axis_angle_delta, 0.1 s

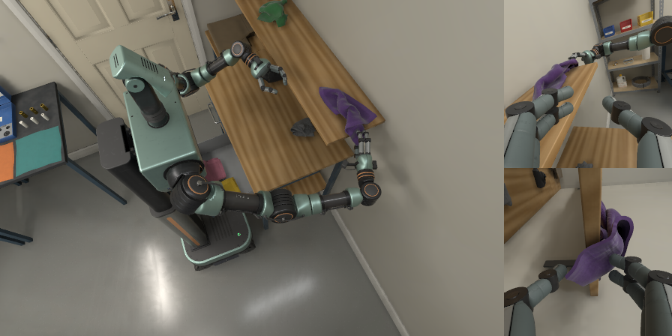R 729 -169 1154, 37 93 -4, 1 4 100, 53, tips 0 -36 146, 12 34 147, -12 34 147. L 523 150 1220, 37 -91 -17, -88 -29 -37, 36, tips 0 27 146, 12 -26 147, -12 -26 147. Base. Camera 183 -608 2148, 10 43 -90, 94 -35 -6

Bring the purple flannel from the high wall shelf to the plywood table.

right position: 0.0 0.0 0.9; gripper: 4.4; thumb: 0.0 0.5 0.0; index: 0.0 -0.5 0.0; middle: 0.0 -0.5 0.0
left position: 0.0 0.0 0.0; gripper: 3.7; thumb: 0.0 0.1 0.0; index: 0.0 0.0 0.0; middle: 0.0 0.0 0.0
base: 0.0 0.0 0.0
